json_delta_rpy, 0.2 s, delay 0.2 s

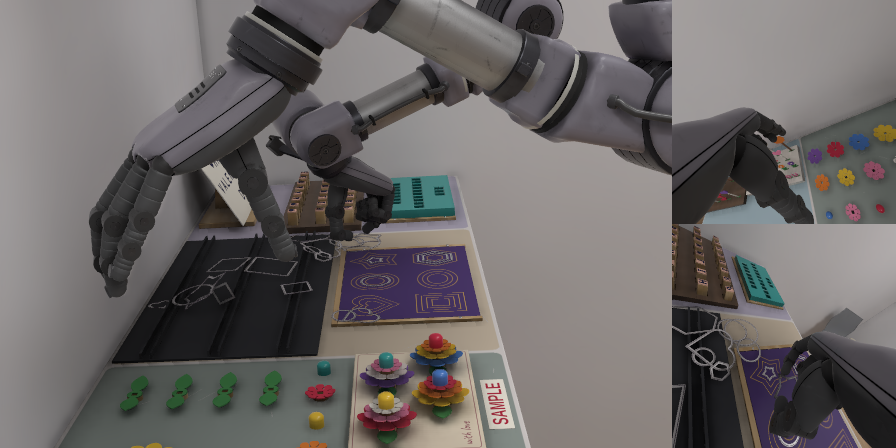R 121 -401 49, 2 1 -100, -89 -45 -2, 17, tips 15 24 108, 23 67 110, 5 44 65, -12 42 57, -28 39 52. L 394 281 283, 0 0 -100, -100 0 0, 96, tips 15 12 123, 26 -105 124, 5 -106 125, -16 -106 122, -40 -102 103. Base. Camera 429 930 500, -19 -94 -30, -97 22 -7

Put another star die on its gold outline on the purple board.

{"right": {"position": {"x": -5.6, "y": -8.5, "z": -8.3}, "rotation": {"roll": 0.1, "pitch": -0.1, "yaw": 0.3}, "grip": 0.02}}
